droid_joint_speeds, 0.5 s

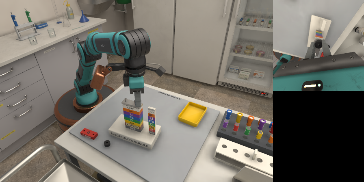R joints -1 37 36 0 106 121, 972 15 197, 0 0 -100, 87 -50 0, 24. Camera 1478 -254 649, -72 38 -58, 50 86 -7

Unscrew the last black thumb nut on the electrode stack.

[0.00, -0.01, 0.02, 0.01, -0.02, -1.81, 1.00]
